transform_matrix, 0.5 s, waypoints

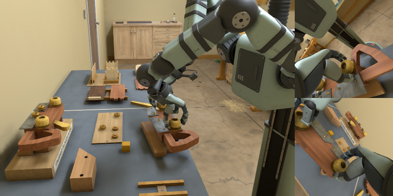R 404 -127 971, 0 0 -100, 100 4 0, 48, tips 12 9 104, 20 69 105, 6 70 105, -9 34 55. L 405 32 965, 0 0 -100, 97 23 0, 48, tips 12 -9 104, 20 -69 105, 5 -70 105, -8 -34 55. Base. Camera 675 746 1357, -22 -90 -37, -97 24 0
right matrix: -0.038 0.999 0.001 0.404 0.999 0.038 -0.002 -0.127 -0.002 0.001 -1.000 0.971; gripper: 0.048; thumb: 0.012 0.009 0.104; index: 0.020 0.069 0.105; middle: 0.006 0.070 0.105; ring: -0.009 0.034 0.055
left matrix: -0.229 0.973 0.003 0.405 0.973 0.229 -0.002 0.032 -0.003 0.002 -1.000 0.965; gripper: 0.048; thumb: 0.012 -0.009 0.104; index: 0.020 -0.069 0.105; middle: 0.005 -0.070 0.105; ring: -0.008 -0.034 0.055
base: 0.000 0.000 0.000

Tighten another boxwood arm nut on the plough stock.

right matrix: -0.782 0.623 -0.002 0.403 0.623 0.782 -0.006 -0.128 -0.002 -0.006 -1.000 0.971; middle: 0.005 0.071 0.105
left matrix: -0.885 0.466 -0.001 0.403 0.466 0.885 0.004 0.031 0.003 0.003 -1.000 0.965; index: 0.020 -0.070 0.105; ring: -0.008 -0.033 0.055
